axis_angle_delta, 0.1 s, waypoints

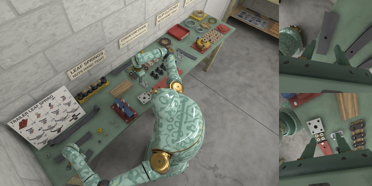R 378 -328 242, 0 0 -100, 78 -62 0, 56. L 600 308 74, 0 0 -100, 97 -23 0, 54. Base. Camera 162 410 1268, 14 -51 -85, -96 -27 0

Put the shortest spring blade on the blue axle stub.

right position: 0.1 0.0 0.0; rotation: -0.11 0.94 0.33 0.2
left position: 0.0 0.0 -3.0; rotation: 0.09 0.09 -0.99 1.3
base: 0.1 0.0 0.0
